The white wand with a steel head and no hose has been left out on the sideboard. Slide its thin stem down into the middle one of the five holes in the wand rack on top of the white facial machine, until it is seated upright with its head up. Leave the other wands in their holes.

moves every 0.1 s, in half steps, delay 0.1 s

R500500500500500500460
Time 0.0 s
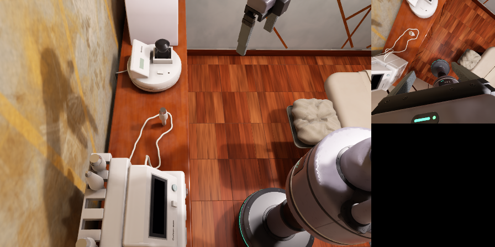C561 R550631387500600500569500572110e613573340

R489516505501496502460
R473540513501490506460
R459562522501484511500
R450576526503478516472
R448578525505474520500
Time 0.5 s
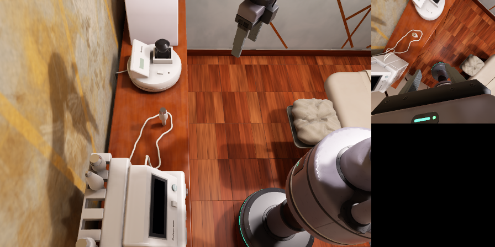C561 R543641390495600500562503578070e611574342

R448576525504474522500
R450574524504472522500
R453570523504470522500
R456566519504472522500
R457564516504472522500
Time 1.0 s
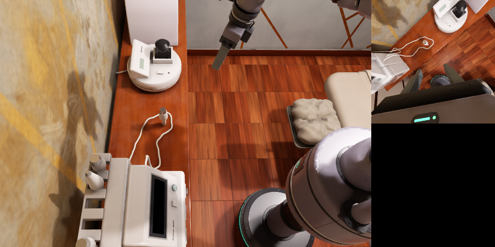C561 R528663397475597499535510593066e605579349

R457564516504472522500
R458564514504472522500
R459564511504470522500
R460562513506470522500
R459564511504472522500
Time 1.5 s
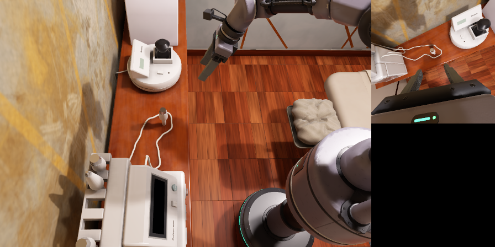C561 R518679400460591493509512599066e600584355

R458566509504472522500
R458568509504472522500
R458572505504472522500
R455578504504472522500
R454582502504472522500
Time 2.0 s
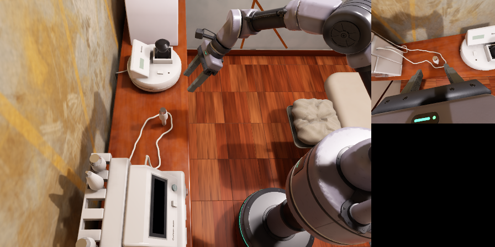C561 R506699402446583482479507598066e592597366

R453586500503474521500
R454590496504476518500
R457584494502484514500
R463576493502494508500
R471562492
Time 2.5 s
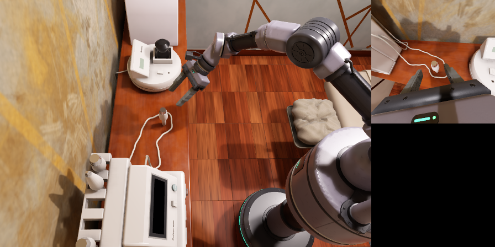C561 R494722401440575472459501591066e582621376

R479546493
R488526497
R495510498501500502500
R497502499
hold
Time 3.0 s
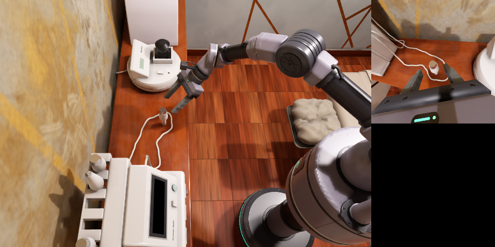C561 R490731400439574472459500591066e578631376

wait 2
R500502500
R492518497
R484536494
R473542491
R470540488500502500486
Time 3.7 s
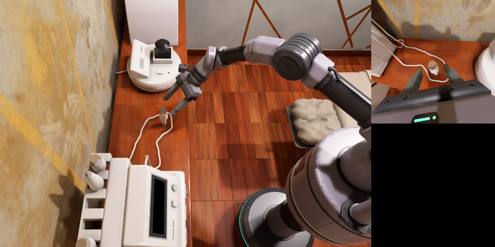C561 R488735399439574472458500591066e576635376

R475532490
R480522492
R489512496
hold
hold
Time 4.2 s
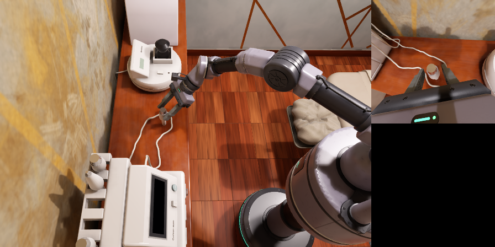C561 R482742397439574472459500591052e573644375

R500500500500500500460
R500500500500500500460
R500500500500500500466
hold
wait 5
R501474497
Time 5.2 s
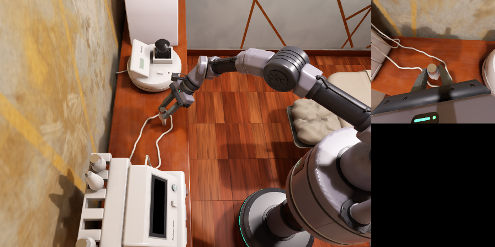C561 R482742397439574473459500591034e573644375

R500444496
R499422489
R498410483500500500500
R497404475500502500500
R494402465500504500500
